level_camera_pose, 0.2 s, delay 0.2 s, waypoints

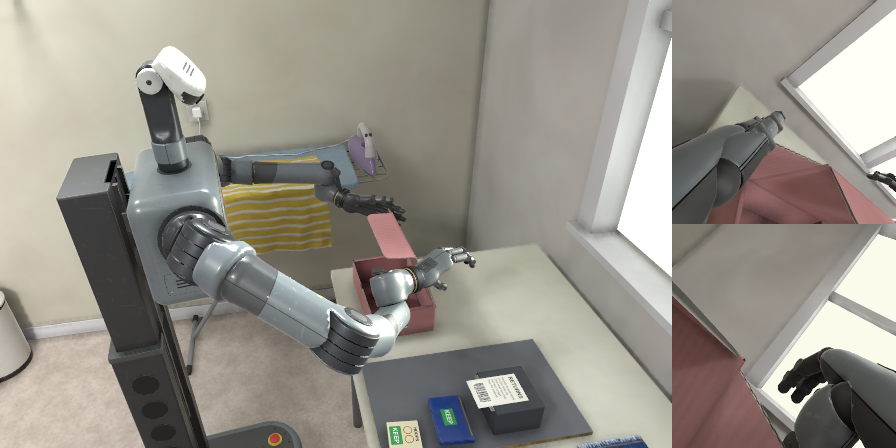R 253 810 1036, 62 69 36, 60 -72 35, 69, tips 16 4 124, 27 89 125, 6 90 125, -16 90 121. L 78 824 1325, 28 13 -95, -92 -24 -30, 28, tips 59 -103 74, 33 -143 97, 6 -153 101, -22 -145 97. Base. Camera 1034, -3 53 85, 100 5 0
R563703509562569536560428535069t500500500i500500500m500500500r500500500 L520706581528513405408476470028t500500500i500500500m500500500r500500500 B500500500

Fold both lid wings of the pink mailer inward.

R563703508562569536560428535070t500499500 L520706581527513405408476470028t500499500i500499500m500501501r500501502
